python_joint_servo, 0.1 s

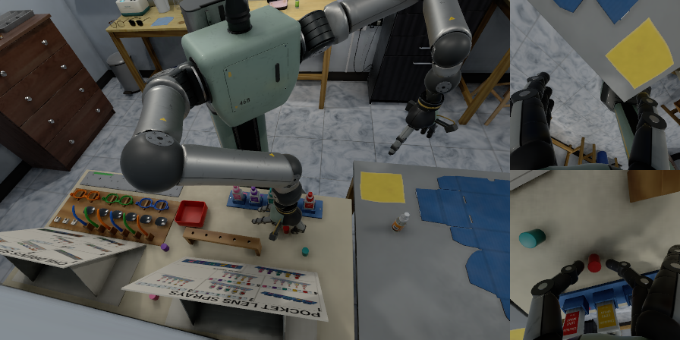R joints 110 20 -128 117 -55 5 -34, 425 -102 787, -2 -2 -100, -80 -60 3, 32, tips 0 -26 145, 23 102 130, 0 24 146, -23 102 129. L joints 138 68 -141 121 -77 11 -131, 418 393 890, -1 0 -100, 4 -100 0, 126, tips 0 76 145, 23 -74 147, 0 -74 147, -23 -74 147. Torso joints 649. Base. Camera 717 -275 1557, -57 21 -79, 48 87 -12
right.servo_j([1.913, 0.343, -2.229, 2.049, -0.967, 0.079, -0.596])
right.gripper.move(0.032)
right.move_thumb(0.000, -0.026, 0.145)
right.move_index(0.023, 0.102, 0.130)
right.move_middle(0.000, 0.024, 0.146)
right.move_ring(-0.023, 0.102, 0.129)
left.servo_j([2.402, 1.187, -2.461, 2.115, -1.348, 0.189, -2.280])
left.gripper.move(0.126)
left.move_thumb(0.000, 0.076, 0.145)
left.move_index(0.023, -0.074, 0.147)
left.move_middle(0.000, -0.074, 0.147)
left.move_ring(-0.023, -0.074, 0.147)
torso.move(0.649)
base.move(0.000, 0.000, 0.000)

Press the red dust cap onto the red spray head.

right.gripper.move(0.024)
right.move_thumb(0.000, -0.021, 0.145)
right.move_middle(0.000, 0.020, 0.146)
right.move_ring(-0.023, 0.102, 0.130)
